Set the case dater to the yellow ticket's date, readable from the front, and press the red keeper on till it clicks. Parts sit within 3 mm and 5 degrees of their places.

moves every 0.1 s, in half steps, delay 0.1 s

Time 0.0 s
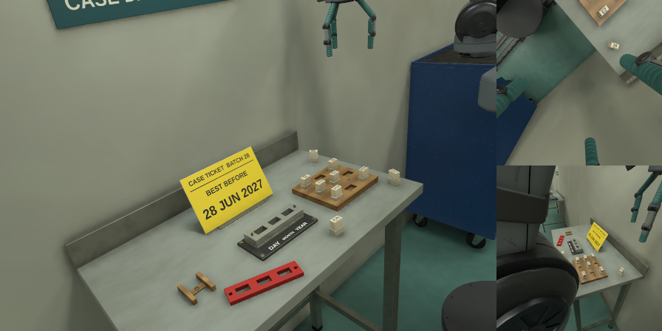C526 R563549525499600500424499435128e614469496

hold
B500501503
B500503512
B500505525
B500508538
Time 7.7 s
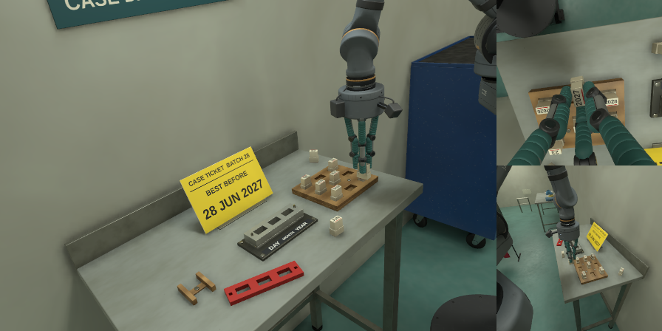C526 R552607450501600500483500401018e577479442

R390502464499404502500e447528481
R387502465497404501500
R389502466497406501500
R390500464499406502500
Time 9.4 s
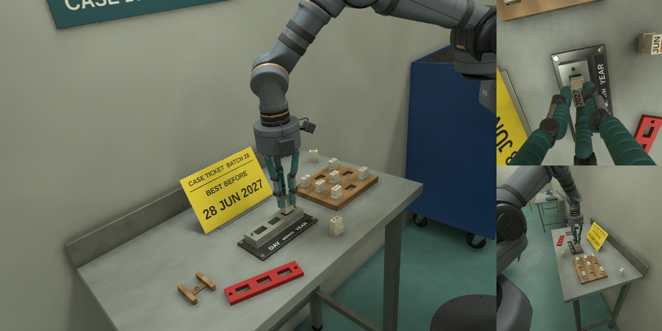C526 R504614435500600500595500470018e549503435

R499500502
R499502504500502500500
R499502504
R499502504
R499502502
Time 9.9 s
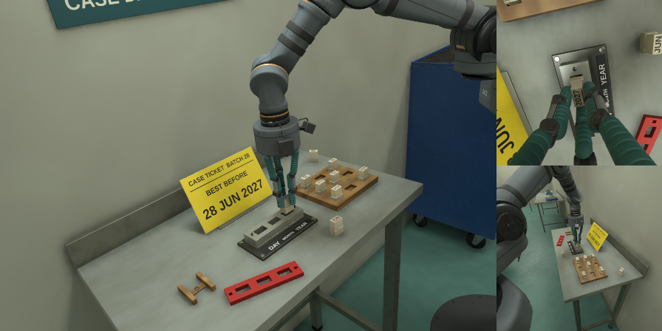C526 R503614435500600500595500469018e549503436

R500502500
R500506500
R500508500
R500510500
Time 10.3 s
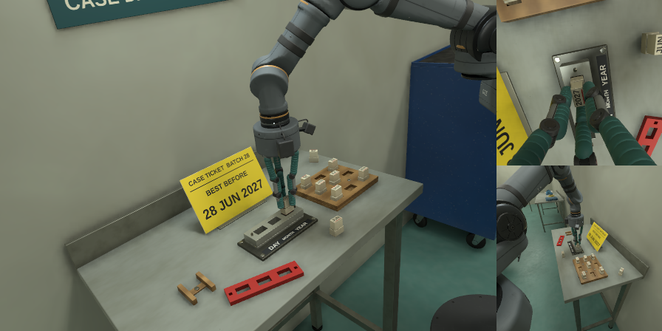C526 R503615436500600500595500469018e549504436

R501510498
R501510498
R500510500
R500510500
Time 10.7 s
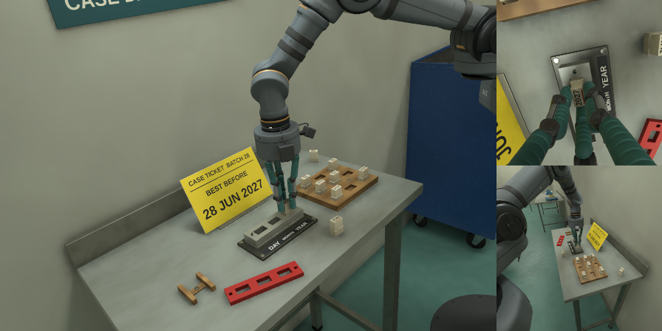C526 R503618435500600500595500469018e548505436

R500510500
R500508500
R500504500
R500502500
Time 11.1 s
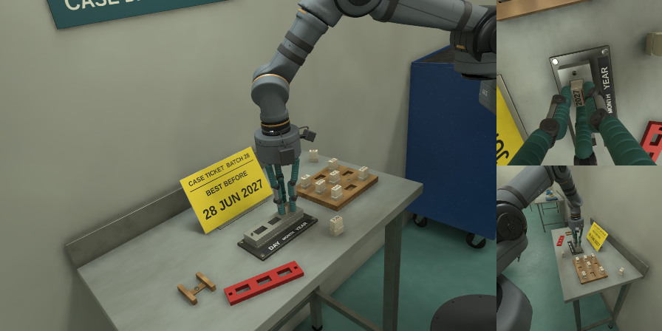C526 R503620435500600500595500469018e547506436

hold
hold
R500500500500500500512
hold
hold
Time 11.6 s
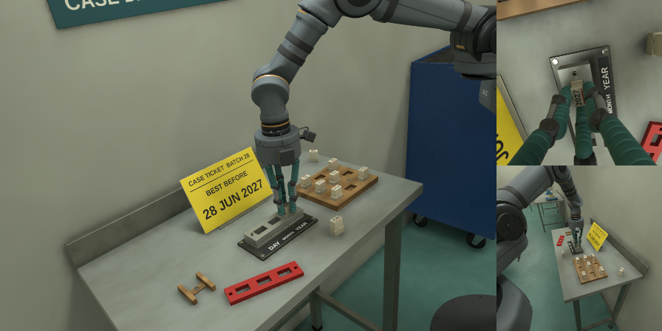C526 R503620435500600500595500469018e547507436

hold
hold
hold
R500490500
R502478501500500500518
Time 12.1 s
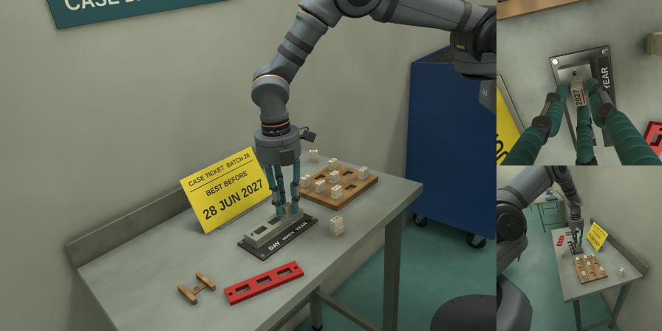C526 R503620435500600500595500469030e547507436

R510464495
R519456488500502500500
R544468472500506500500
R569486457500508500500
